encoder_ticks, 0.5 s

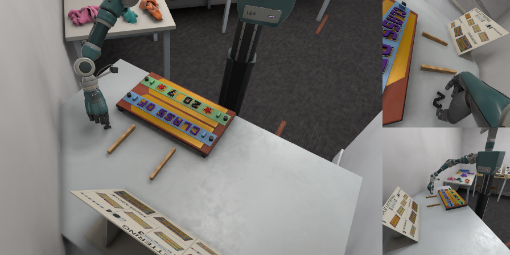R joints 45 76 -80 63 144 -40 -85, 462 -512 2, 1 0 -100, 81 59 0, 33, tips 15 14 125, 15 80 125, 6 44 74, -10 40 66, -21 39 59. Torso joints 856. Base. Camera 1084 -85 886, -60 -7 -79, -20 98 6
2557,2908,1138,2764,3686,1596,1076,33,15,14,125,15,80,125,6,44,74,-10,40,66,-21,39,59,856,0,0,2048

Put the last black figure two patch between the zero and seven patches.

2530,2877,1148,2723,3703,1597,1046,33,15,13,125,15,80,125,6,44,74,-10,41,65,-21,40,59,856,0,0,2048
